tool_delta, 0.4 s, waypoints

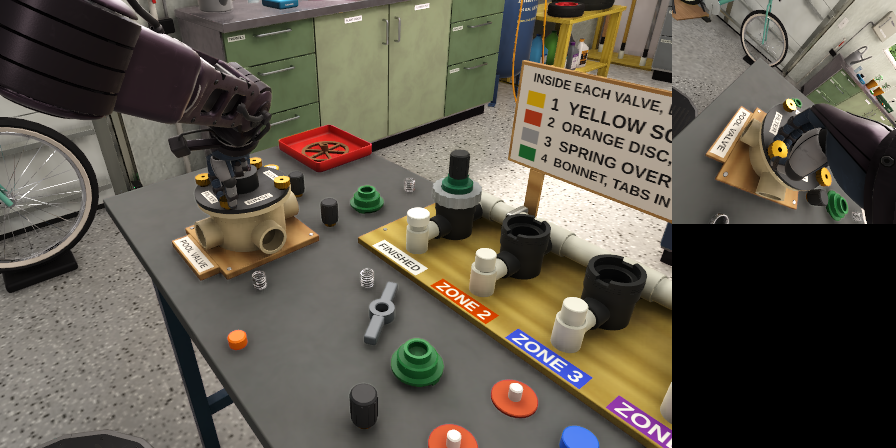R -178 357 658, 0 100 0, -45 0 89, 15, tips 11 24 103, 20 52 105, 6 51 105, -8 34 47, -18 34 43. Base. Camera 471, -2 53 85, 100 5 0

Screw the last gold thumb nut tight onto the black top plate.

R499498501501500550485t505523491i497486494m499485493r500501500l500501500 B500500500
